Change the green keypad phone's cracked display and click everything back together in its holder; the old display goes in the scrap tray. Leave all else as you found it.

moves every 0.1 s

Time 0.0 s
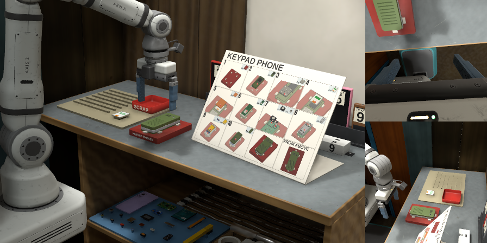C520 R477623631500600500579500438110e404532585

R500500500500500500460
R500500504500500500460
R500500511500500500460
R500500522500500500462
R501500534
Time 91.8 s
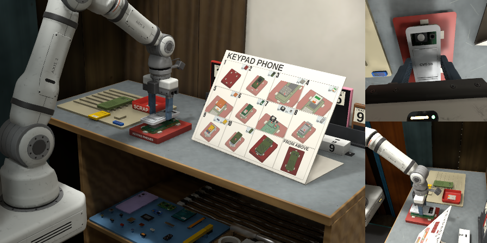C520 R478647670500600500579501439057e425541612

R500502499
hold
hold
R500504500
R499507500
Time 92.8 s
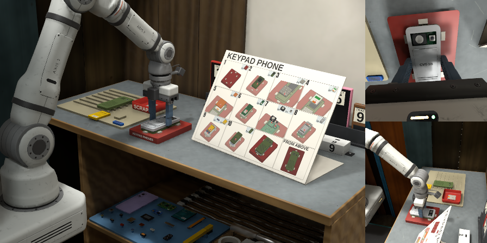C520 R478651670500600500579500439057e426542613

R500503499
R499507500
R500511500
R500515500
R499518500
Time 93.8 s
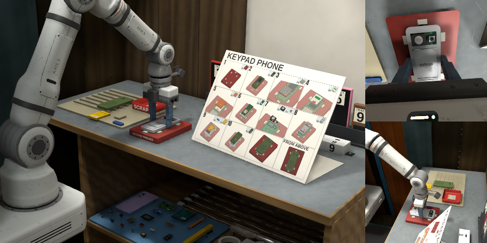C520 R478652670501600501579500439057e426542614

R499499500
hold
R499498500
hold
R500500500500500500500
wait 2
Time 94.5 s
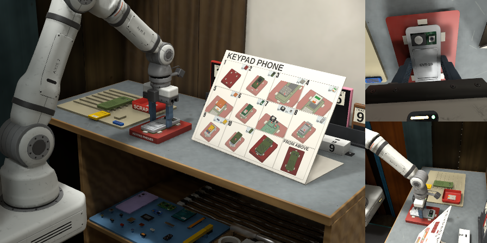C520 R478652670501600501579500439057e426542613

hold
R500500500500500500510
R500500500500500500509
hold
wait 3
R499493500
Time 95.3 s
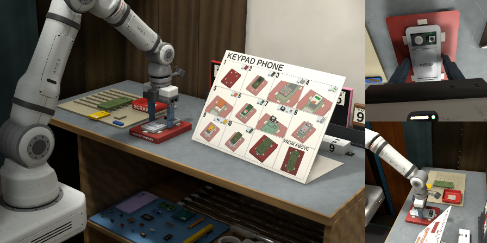C520 R478652670501600501579500439066e426542613

R497486500499501501500
R489482503
R479483508500500500486
R466488512500500500500
R456495516
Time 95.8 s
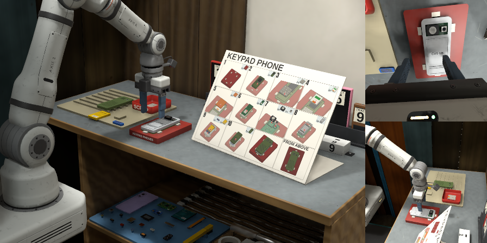C520 R469645673500600500578500438062e420539611

R451499517
R452500517500501500500
R457501514
R465503512
R477506508
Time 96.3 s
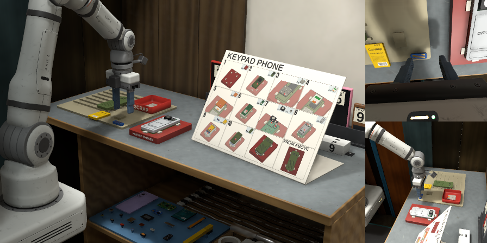C520 R445645681501600500578499437052e411537611

R487507505
R495505502
R498502500
hold
hold
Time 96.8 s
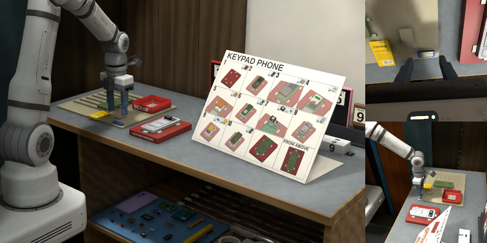C520 R442647682500600500578500437052e411537612

R500509500
R500517499
R500519500
R500515500500501500500
R500511500
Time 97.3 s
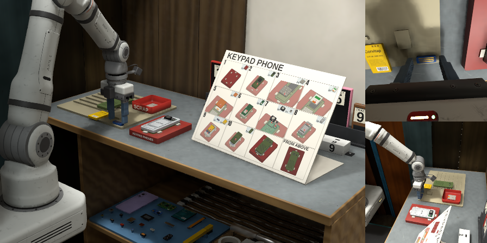C520 R442654682500600500578500437052e412539616

R500507500
R500503500
hold
R500501499
R500501499500500500480
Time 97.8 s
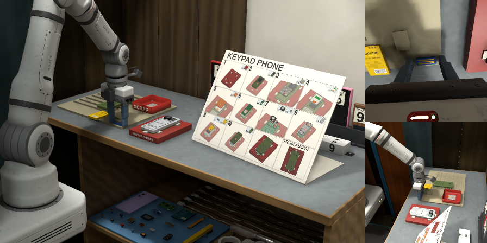C520 R442657682500600500577500437052e413540617

R500500500
hold
hold
hold
hold
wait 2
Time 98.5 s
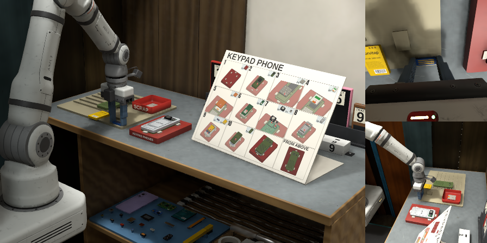C520 R442657682500600500577500437041e413540617

R500494500
R501486499
R506478495
R513475489500499500500
R524478481
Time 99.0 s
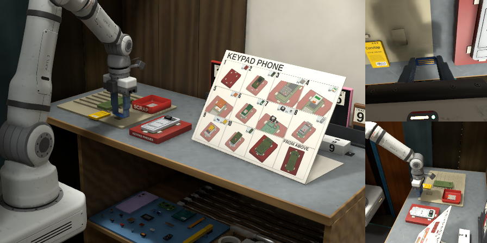C520 R445649680500600500578500437041e411537612

R534485472
R540493468
R540498468500499500500
R536501471
R530502476
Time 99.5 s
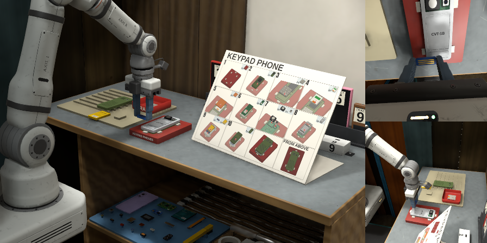C520 R466645663499600501578501438041e416536604

R519506484
R510508492
R504506497
hold
hold
hold
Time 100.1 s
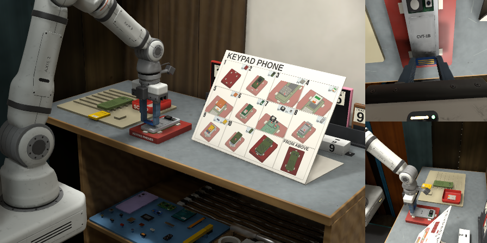C520 R470647660500600500578500438041e418536604

R499502500
R499504500500499500500
R499506500
R500505500
R500504500
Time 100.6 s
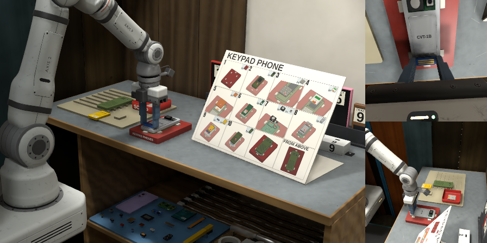C520 R470650660500600500579500439041e419537605

R500504500
R500506500
R500509500
R500512500
R499514500
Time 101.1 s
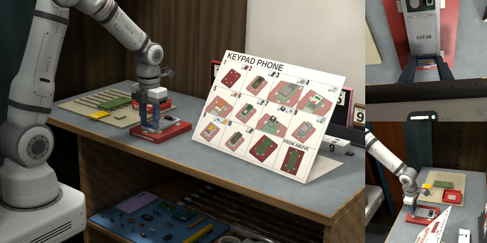C520 R470650660500600501579500439041e419537605

R499514500
R499514500
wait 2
R499506500
R499500500
R499499500
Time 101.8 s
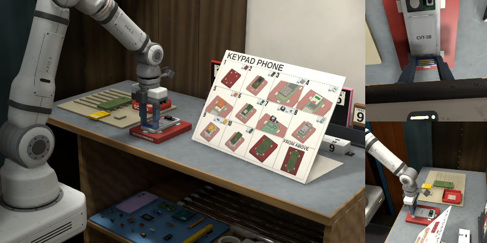C520 R470651660500600500579500439041e419537605

hold
hold
R499499500500500501510
R499499500500500501509
hold
R500499500
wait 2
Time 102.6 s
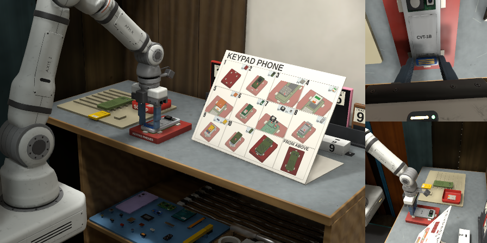C520 R469650660499600500579501439050e419537605

R500494500
R499488501
R491486508
R481489518500501500504
R470493527
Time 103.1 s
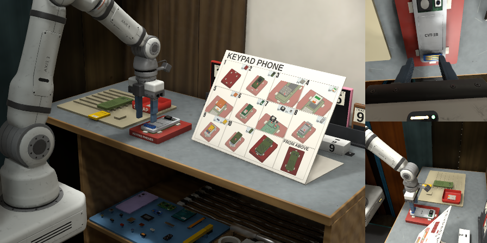C520 R466645663499600500579501438050e416536604

R464497532
R461500534500500500500
R461501535
R461500535
R461500535500501500500
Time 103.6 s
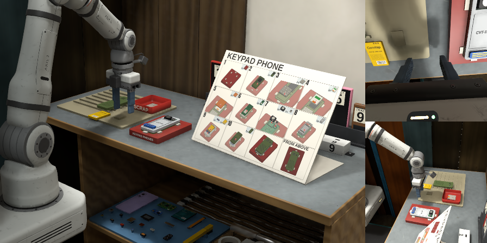C520 R445645681500600500578500438054e411537611

R461500535
R462501534
R466502530
R472503525
R481505517
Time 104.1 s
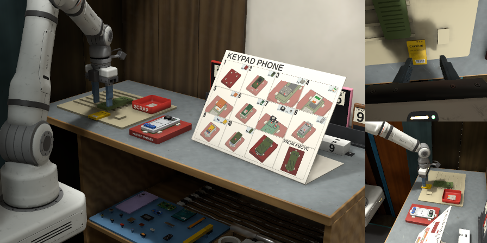C520 R426645698500600500578499437054e407540621

R489508509
R496505504
R499502501
hold
hold
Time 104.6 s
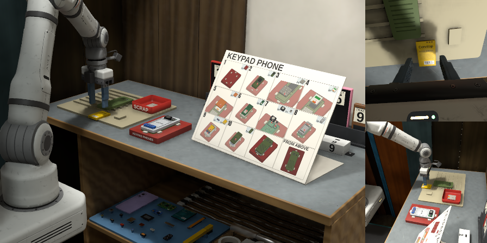C520 R423647701500600500578500437054e406541623

R500508499
R500517498
R500519499
R501515500
R500511500
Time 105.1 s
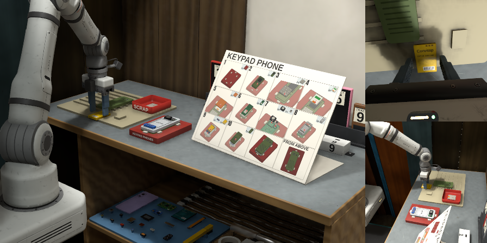C520 R423655700500600500578500437054e407543627

R500507500
R500503500
R500501499
R500501500
R500500500
R500500500500500500481
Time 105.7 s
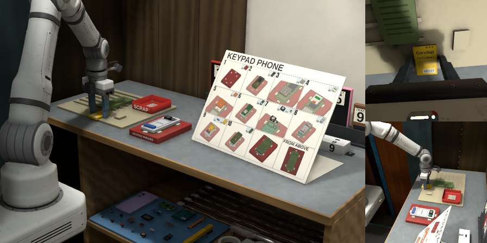C520 R423657700500600500578500437054e407544628

hold
hold
hold
hold
hold
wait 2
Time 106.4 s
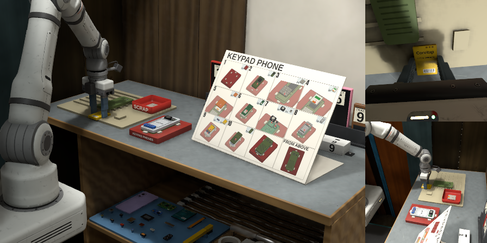C520 R423657700500600500578500437043e407544628

R500493500
R501485499
R508478495
R518475490
R531478482
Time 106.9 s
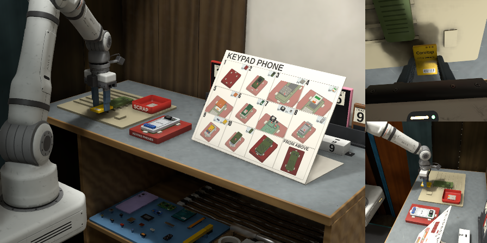C520 R427648698500600500578500437043e407541622

R541486476
R546494473
R547498472
R547499472
R547500472500499500500
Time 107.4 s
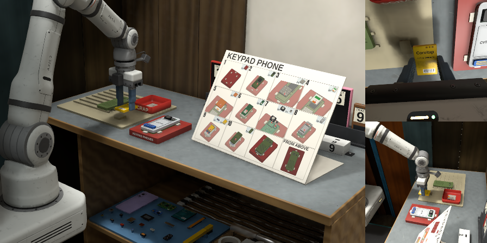C520 R451645684499600500578501437043e414539614

R547500473
R546500473
R541501475
R535502479
R523505487
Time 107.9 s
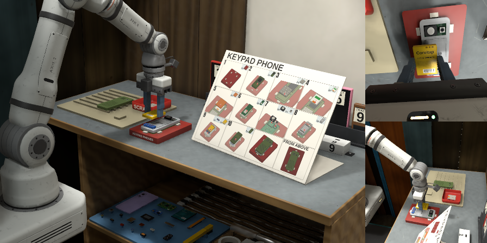C520 R474645671499600500578501438043e422540611

R512508493
R504506497
hold
hold
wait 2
R499502500
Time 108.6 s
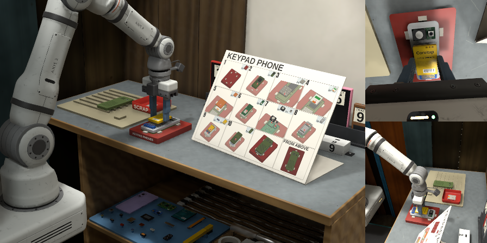C520 R477647669500600500578500438043e424540611

R499504499
R500505499
R500505500
R500504500
R500503500
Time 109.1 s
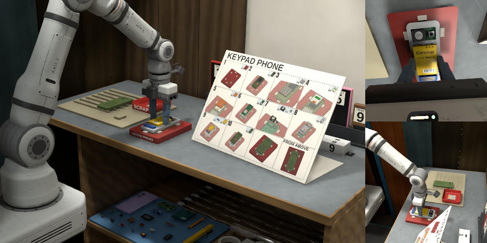C520 R477650669499600500578500438043e425541612

R500505500
R499507500
R499509500
R499511500
R499512500500500500500
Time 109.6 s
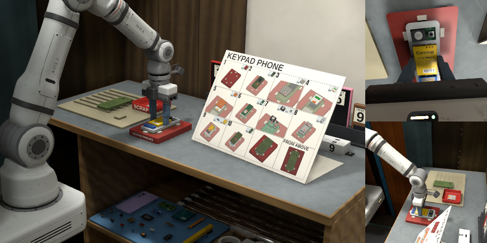C520 R477650669500600500579500438043e425541612

hold
hold
R499505500
R499500500
R499498500
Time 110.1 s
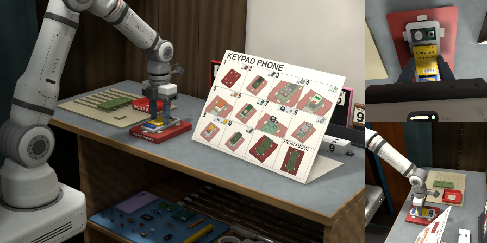C520 R477650669500600500579500438043e425541612

hold
hold
R500499500
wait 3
R500500500500500500510
R500500500500500500509
hold
hold
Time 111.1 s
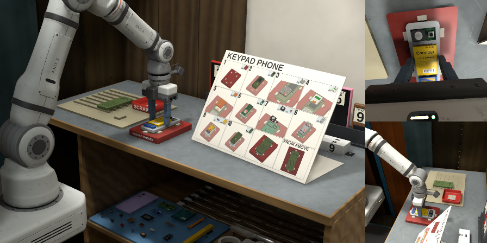C520 R477650669500600500579500438052e425541612

hold
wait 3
R499493500
R498487502
R493486510
R486489521500500500516
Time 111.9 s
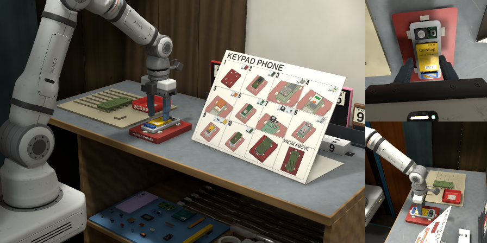C520 R476646670500600500579500438052e423540611

R478494532
R472498538
R470500541
R470500542
R469501541
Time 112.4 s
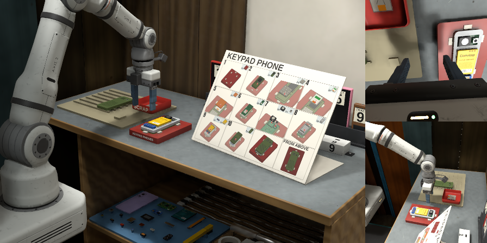C520 R463645688500600500579500438068e420543620

R469500541
R470500542
R470500542
R470501542
R470500540
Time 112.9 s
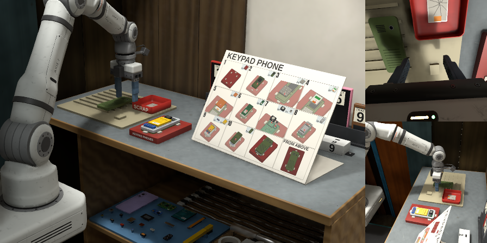C520 R445645713500600500578500438068e416549634

R474500535
R478500529
R485501521
R490502514
R495501506
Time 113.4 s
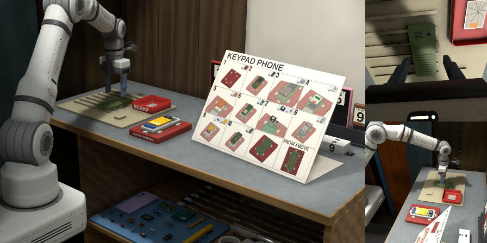C520 R434645727500600500579500438068e412555643

hold
hold
hold
R500508500500501500500
R500516499
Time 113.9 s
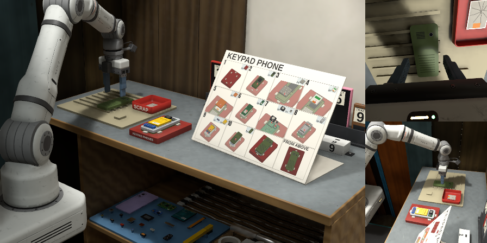C520 R434645727500600500578500438068e412555643

R500519499
R500515500
R500511500
R500507500
hold
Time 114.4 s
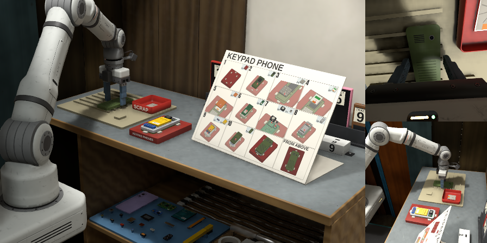C520 R434653727500600500578500437068e413557646

R500501500
R500501500500500500480
hold
hold
hold
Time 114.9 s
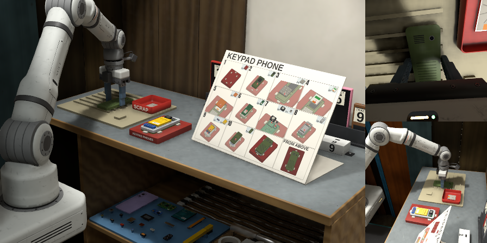C520 R434654727500600500578500437058e413557646

hold
hold
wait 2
R500494500
R501487498
R506480492
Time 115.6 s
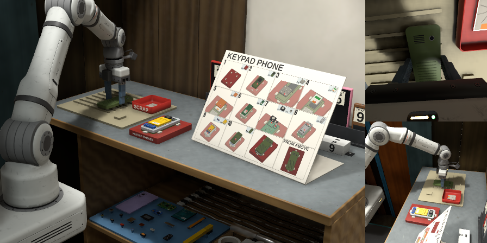C520 R434652727500600500578500437057e413556645

R513478483
R522483471
R528490463
R532496459
R532499458499499500500
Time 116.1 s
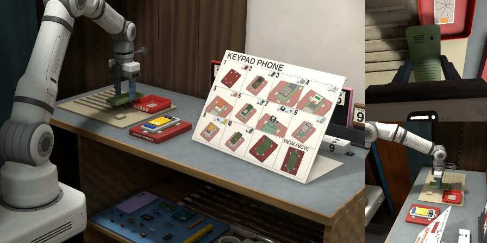C520 R446645711500600501578501437057e416548633

R532499458
R532499458
R532500458
R532500458
R532499458
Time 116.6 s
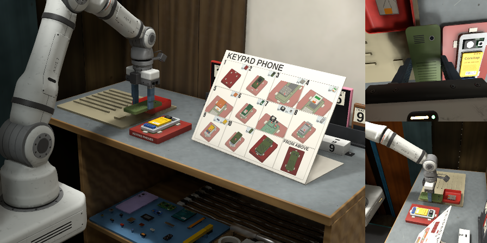C520 R464645689500600500579500438057e421543620

R531499459
R527500463
R523501470
R516503480
R508506489
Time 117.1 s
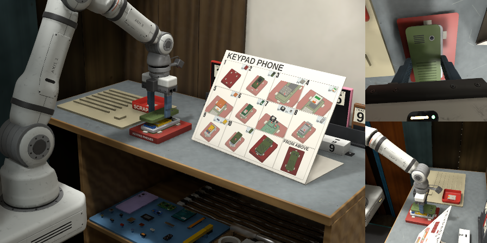C520 R477645671500600500579500438057e424540612

R503504495
R501501499
hold
hold
hold
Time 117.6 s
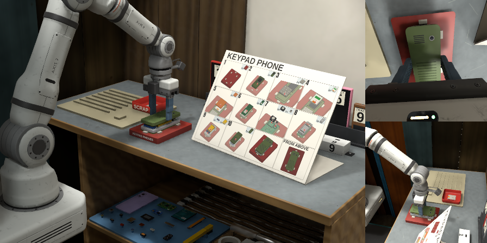C520 R478647670500600500579500438057e425541612

R499502500
R499505499
R500506499
R500506500
R500505500
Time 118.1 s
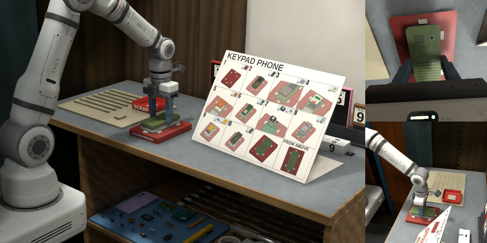C520 R478649670500600500579500438057e425541613

R500504500
R500505500
R500508500
R499512500
R499514500
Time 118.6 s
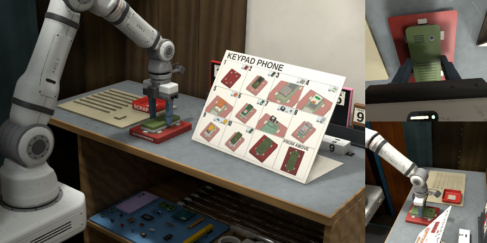C520 R478650670500600500579500438057e426541613

hold
hold
R500506501
R500500501
R500499501
hold
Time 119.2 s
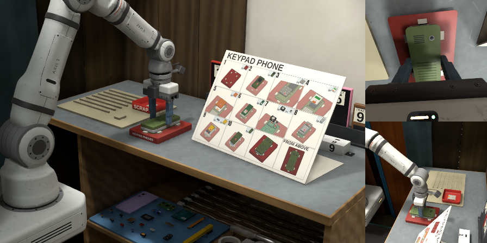C520 R478650670500600500579500438057e426541613

R500498501
hold
R500500500
hold
hold
hold
R500500500500500500510
R500500500500500500509
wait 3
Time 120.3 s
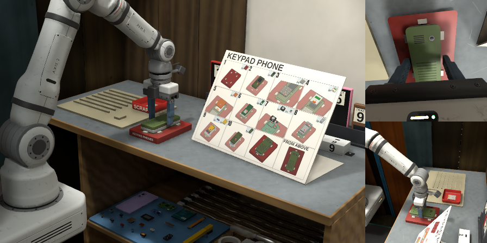C520 R478650670500600500579500438066e426541613

hold
R500493500
R500486500
R499477500
R499470500500500500524
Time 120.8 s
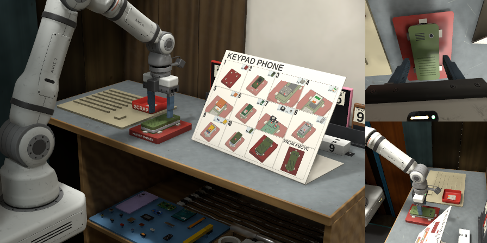C520 R478643670500600500579500438066e424540611

R499460499
R498454497
R494454493
R489459488
R485475484
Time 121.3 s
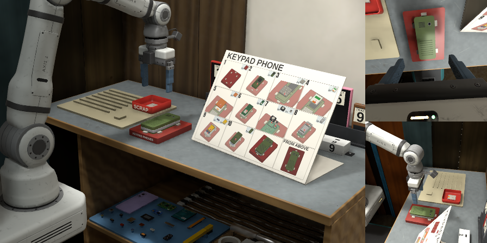C520 R474620666500600500579500438090e416535602

R485491483
R488499487
R492500491
R496500496
hold
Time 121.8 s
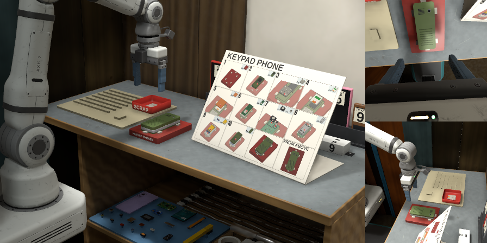C520 R469619661500600500579500438090e410533596

R500500500
hold
hold
hold
hold
